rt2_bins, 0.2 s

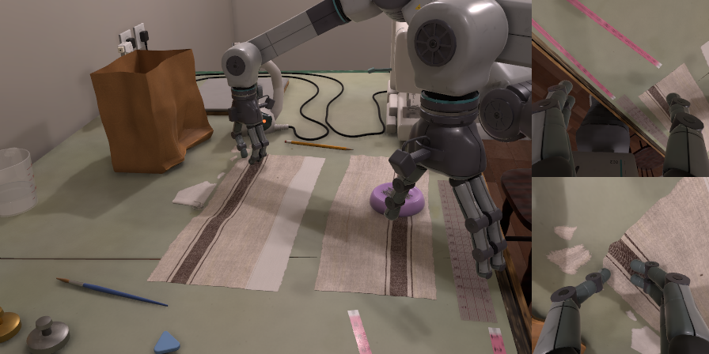R 399 -794 17, 0 0 -100, -10 100 0, 27, tips 0 -22 145, 12 22 146, -12 22 146. L 558 -81 201, 0 0 -100, 0 -100 0, 126, tips 0 75 145, 12 -74 147, -12 -74 147. Camera 1016 283 564, -47 -76 -44, -83 55 -6

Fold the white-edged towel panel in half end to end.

0 127 130 128 128 128 128 217 128 131 128 128 125 128 128 125 127 128 128 128 128 128 128 0 128 128 128 128 128 128 128 128 128
